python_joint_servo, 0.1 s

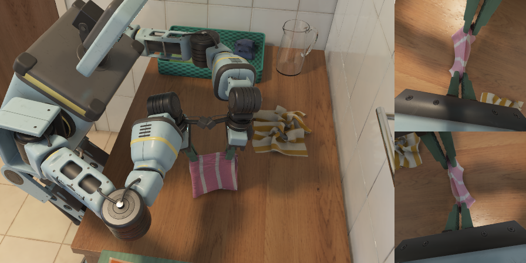R joints 121 31 -76 128 -106 98 79, 450 -75 141, 36 9 -93, 26 -97 0, 7. L joints 131 0 -88 62 103 -97 -101, 551 -46 147, -14 -4 -99, -26 96 0, 8. Torso joints 296. Base. Camera 660 -848 1021, -18 69 -70, 97 25 0
right.servo_j([2.108, 0.535, -1.325, 2.227, -1.858, 1.708, 1.373])
right.gripper.move(0.007)
left.servo_j([2.289, -0.006, -1.531, 1.080, 1.802, -1.688, -1.767])
left.gripper.move(0.008)
torso.move(0.296)
base.move(0.000, 0.000, 0.000)

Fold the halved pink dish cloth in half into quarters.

right.servo_j([2.116, 0.623, -1.272, 2.155, -1.791, 1.634, 1.055])
left.servo_j([2.314, -0.051, -1.516, 0.942, 1.806, -1.709, -1.678])
